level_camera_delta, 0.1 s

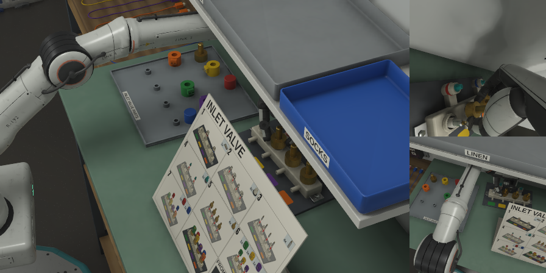R 152 1063 1155, -15 90 -40, 91 -3 -41, 20, tips 20 37 176, 22 92 178, 9 64 89, -14 61 79, -31 60 72. Base. Camera 1130, -2 68 74, 100 3 0

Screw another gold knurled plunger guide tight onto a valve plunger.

R499500500499472500503t500498500i500502500m500499500r500500500l501500500 B500500500
